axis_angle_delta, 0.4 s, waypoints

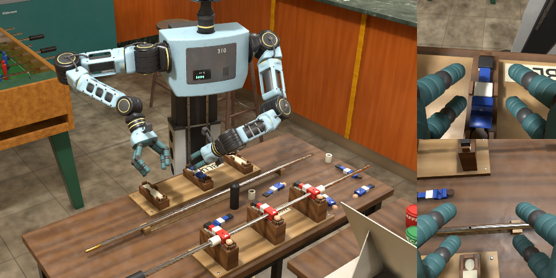R 442 -309 1042, 69 18 -70, 25 -97 -1, 54, tips 19 -36 131, 19 35 131, -19 35 131, -19 -35 131. L 298 -111 946, -68 -27 -68, -36 93 0, 39, tips 19 28 131, 19 -28 131, -19 -28 131, -19 28 131. Base. Camera 1850 -622 1922, -83 29 -48, 33 94 0

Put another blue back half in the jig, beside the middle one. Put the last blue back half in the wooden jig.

right position: 0.0 0.1 0.0; rotation: -0.97 -0.08 -0.23 0.1; gripper: 5.4; thumb: 0.0 0.0 0.0; index: 0.0 0.0 0.0; middle: 0.0 0.0 0.0; ring: 0.0 0.0 0.0
left position: 2.9 8.3 5.1; rotation: 0.01 0.00 1.00 30.2; gripper: 3.9; thumb: 0.0 0.0 0.0; index: 0.0 0.0 0.0; middle: 0.0 0.0 0.0; ring: 0.0 -0.1 -0.1
base: 0.0 0.0 0.0
